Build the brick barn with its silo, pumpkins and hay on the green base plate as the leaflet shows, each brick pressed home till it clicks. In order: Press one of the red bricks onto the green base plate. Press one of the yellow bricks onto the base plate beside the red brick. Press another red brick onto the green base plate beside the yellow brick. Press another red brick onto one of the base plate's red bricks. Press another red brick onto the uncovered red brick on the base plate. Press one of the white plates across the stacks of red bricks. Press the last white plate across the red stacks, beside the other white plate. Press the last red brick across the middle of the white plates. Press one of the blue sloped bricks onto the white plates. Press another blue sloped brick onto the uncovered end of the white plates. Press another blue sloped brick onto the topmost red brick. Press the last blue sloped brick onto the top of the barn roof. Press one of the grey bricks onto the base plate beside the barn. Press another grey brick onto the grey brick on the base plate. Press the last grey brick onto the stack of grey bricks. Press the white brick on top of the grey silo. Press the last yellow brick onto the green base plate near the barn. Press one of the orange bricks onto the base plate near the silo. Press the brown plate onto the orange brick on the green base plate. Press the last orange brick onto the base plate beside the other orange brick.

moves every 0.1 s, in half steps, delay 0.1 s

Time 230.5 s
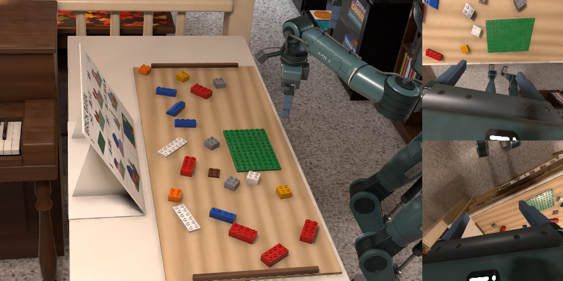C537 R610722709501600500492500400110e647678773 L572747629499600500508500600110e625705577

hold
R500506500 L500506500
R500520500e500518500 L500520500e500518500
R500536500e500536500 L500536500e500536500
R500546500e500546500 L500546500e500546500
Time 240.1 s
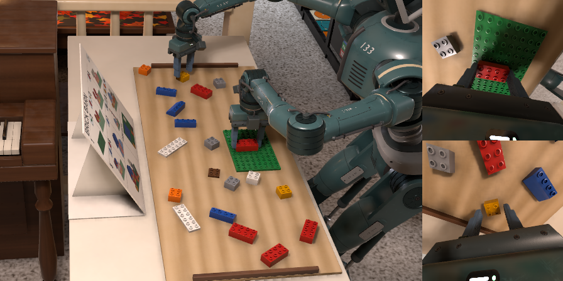C537 R505796736500600500434500425048e573722763 L553795644500600500598500518062e577732573

R499516499 L502504493
L504504496
R500502500500500500460 L506504500
R500500500500500500460 L504504504
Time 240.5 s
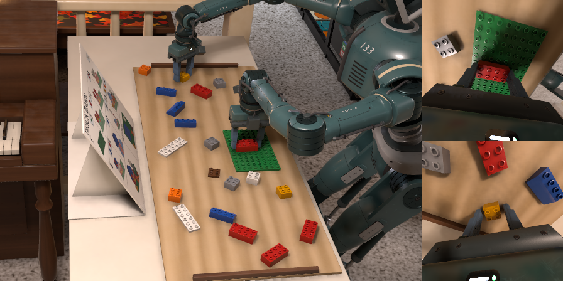C537 R505799736500600500434500425048e572724762 L553795644500600500598500518062e578732573

R500500500500500500460 L498504504
R500500500500500500464 L499504499
L502508493
L503520494
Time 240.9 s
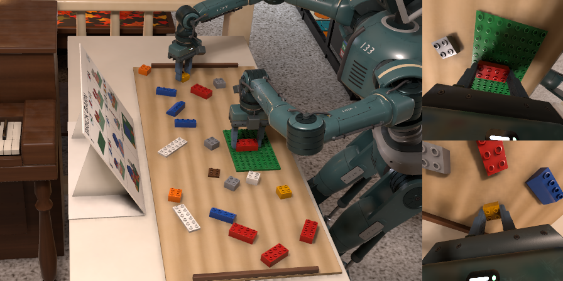C537 R505799736500600500434500425030e572724762 L553795644500600500598500518062e577732573

L501534499
L501536499
L501530499
hold
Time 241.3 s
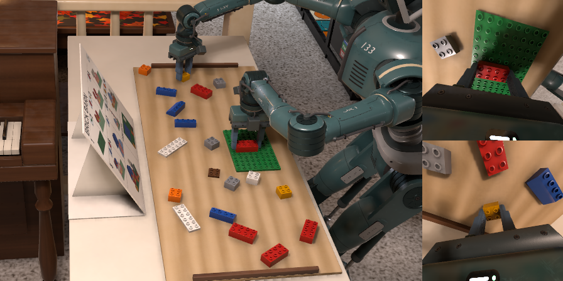C537 R505799736500600500434500425030e572724762 L553796644499600500598501518062e577733573

hold
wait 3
R494502500
hold
hold
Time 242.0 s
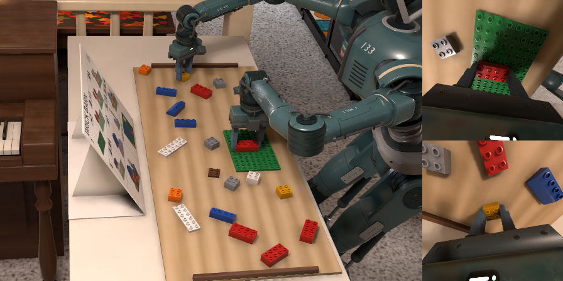C537 R505799736500600500434500425030e572724762 L553796644499600500598501518062e577733573

hold
L501516499
L500502500499500499512
L500500500
hold
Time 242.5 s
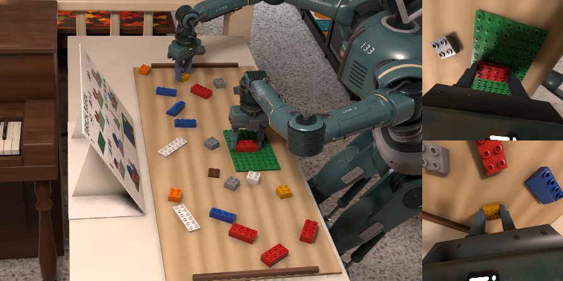C537 R505799736500600500434500425030e572725762 L553796644499600500598501518067e577733573

hold
R500496500 L501496499
R503478497 L500476497
R508454488500502500500 L500456489500498500500
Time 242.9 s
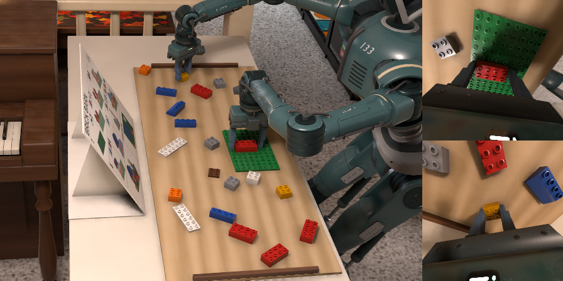C537 R505799736500600500434500425030e572724762 L553796644500600500598500518074e577733573

R525442456500508500500 L505448458500494500500e523466460
R543444420500514500500 L511452417500488500500
R557456396500520500500e502454490 L512462386500482500500
R563470385500522500500 L514474376501480499506
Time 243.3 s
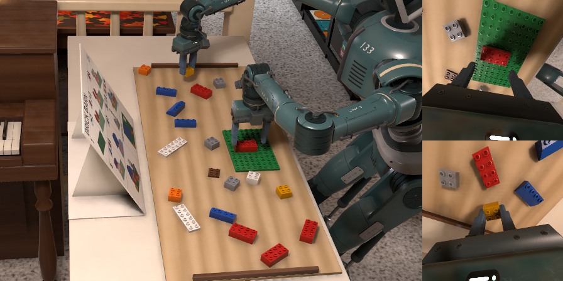C537 R509788727500600500430500428030e574718763 L554786635500600500597500523074e582727565

R566482380499524499500 L514484370500480500500
R566486377499524499500 L514488370499482499500
R566490377499524499500 L514492368499482499500
R566494377499524499500 L516496369499480499500
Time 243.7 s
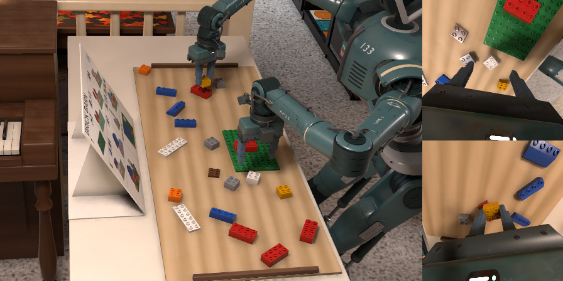C537 R523783702500600500419500441030e572711757 L557782608500600500593500536080e602726547

R568498378500524500500 L516500369500480500500
R568500378500524500500e484482420 L514502370500480500500
R565504378500524500500e487484412 L513504369499480501500
R565508378499524499500 L516506369497480500500
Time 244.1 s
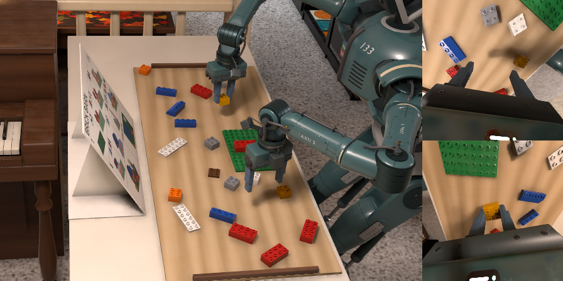C537 R537782677500600501410500456030e568708742 L560781581500600501587500549080e622727538

R566512380497524500500 L516510369499480499500
R565514381497522500500 L514514373500482500500
R558518392500520500500 L512518389500484500500
R549522409500518500500 L511522406497486500500
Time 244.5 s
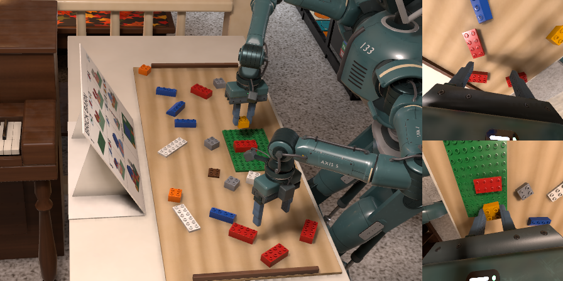C537 R551784651500600500404500471030e567707722 L563783553500600501579500561080e636727535

R534526436499514501500 L506524435497490500500
R520524463497508500500 L503524462499494501500
R508516485 L501514483
R503506494500500500500 L502506493
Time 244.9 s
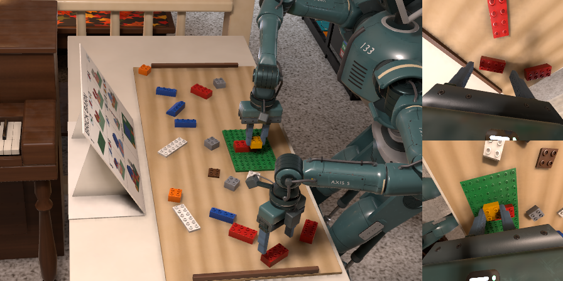C537 R559789637500600500402500481030e568711708 L565788538500600500575500567080e640728535

hold
L501500501
R499500501
hold
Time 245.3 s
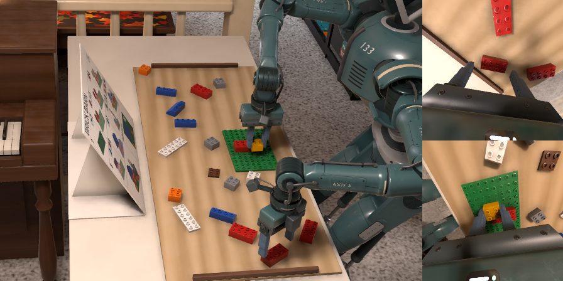C537 R559790636500600500402500482030e568711707 L565789538500600500574500567080e640728535

hold
R501500501
hold
hold
hold
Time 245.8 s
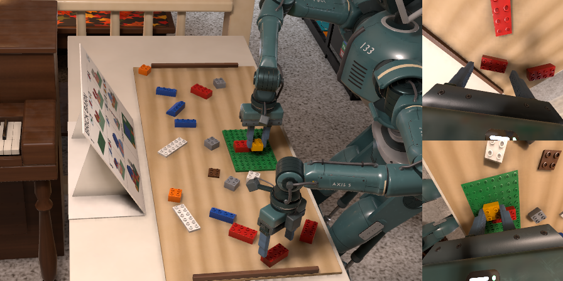C537 R559790637500600500402500481030e568711707 L565789538500600500574500567080e640728535

R496508498 L500516503
R492516497 L501530504
R493526498 L503538503
R499530501 L501534501
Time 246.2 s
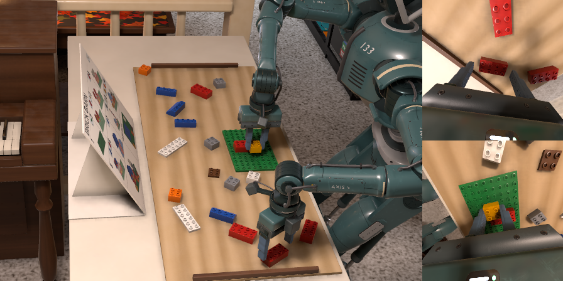C537 R558792636500600500402500482030e568712707 L565793538500600500574500567080e640728535

R501524504 L501526501
R501514504 L500516500
R500506503 L500508500
R501502501 L500502500500500500460
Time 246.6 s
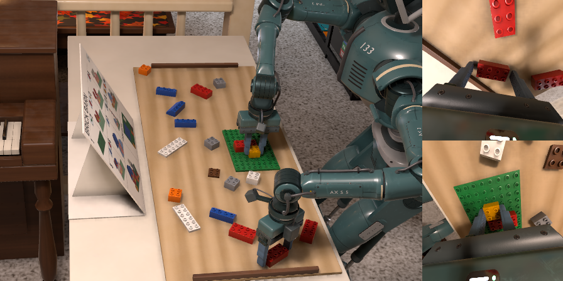C537 R558796637500600500402500481030e568715707 L565797538500600500574500567080e639728535

L500500500500500500460
R497504500 L500500500500500500460
L499500501500500500460
R494506500 L499500501500500500490
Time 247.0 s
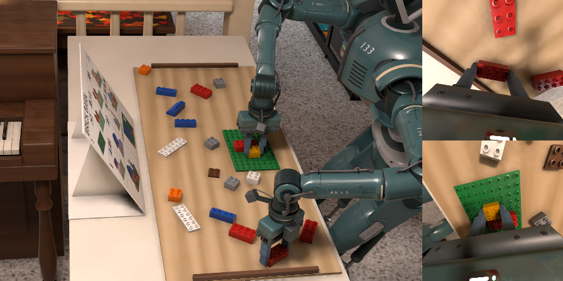C537 R558796637500600500402500481030e568715707 L565798538500600500574500567063e639728535

R497520500 L500500500500500500490
R501532499 L500500500500500500490
R501530499
hold
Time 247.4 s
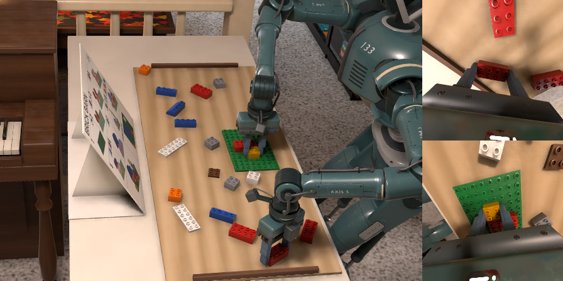C537 R558797637500600500402500481030e568716706 L565797539499600500574501567062e639728535

hold
hold
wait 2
L497502497
L496502496
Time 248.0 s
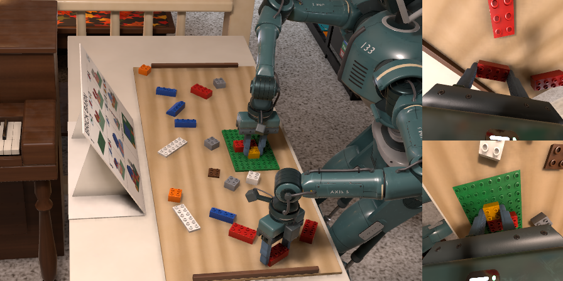C537 R558797637500600500402500481030e568716706 L565797539500600500574501567062e639728535

hold
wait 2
R500514500
R500502500500500500512e501492499
R500500500
